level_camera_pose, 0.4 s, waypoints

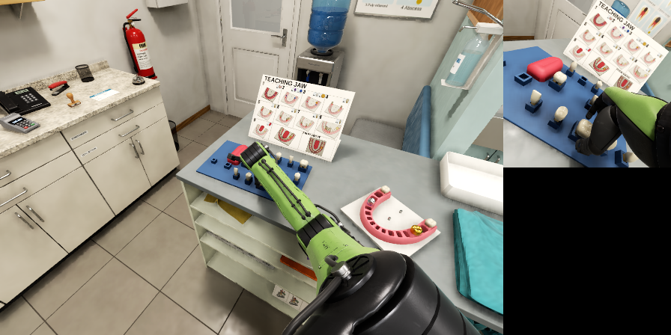R 38 616 617, -3 100 1, 46 0 89, 27, tips 15 17 124, 15 76 126, 7 43 74, -10 40 66. Base. Head -42 42. Camera 666, 0 67 74, 100 0 0
R510654404497600501546500589027t500500500i500500500m500500500r500500500 B500500500 E500500

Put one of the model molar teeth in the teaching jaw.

R510654404497600501546500589016t500508500i500490500
